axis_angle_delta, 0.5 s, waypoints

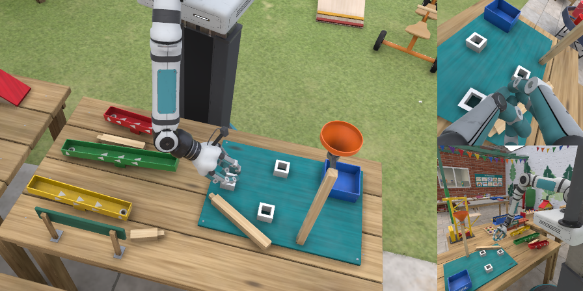R 447 410 157, -34 74 -58, 90 8 -42, 29, tips 0 28 100, 8 -3 144, 8 16 147, -10 19 148, -7 -3 144. Base. Camera 1148 638 1193, -58 -24 -78, -45 89 6

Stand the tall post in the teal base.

position: 2.2 1.6 -1.8; rotation: -0.35 -0.71 0.61 30.0; gripper: 2.8; thumb: 0.0 0.0 0.0; index: -0.1 0.0 -0.1; middle: 0.0 0.0 0.0; ring: 0.0 0.0 0.0; little: 0.1 0.0 -0.1
base: 0.0 0.0 0.0
